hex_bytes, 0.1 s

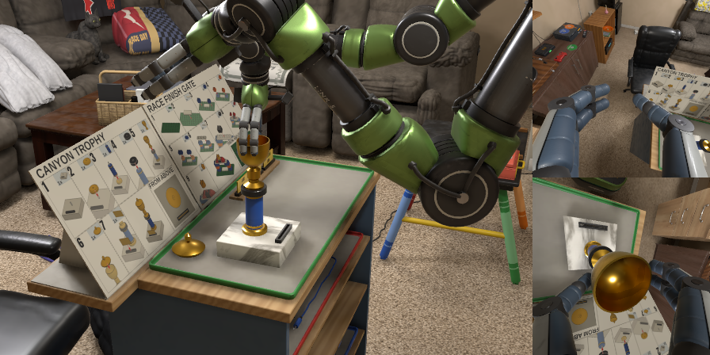R -35 569 1409, -6 90 -43, -13 -43 -89, 76, tips 0 -47 145, 12 46 147, -12 46 147. L -166 285 976, -80 57 17, 20 0 98, 32, tips 0 25 146, 12 -24 147, -12 -24 147. Base. Camera 1614, 0 41 91, 100 1 0

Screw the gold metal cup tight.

8067FC8007E990C5A8652800800800800800800800800800800800800800800800C00800800800800800800800800800800800800
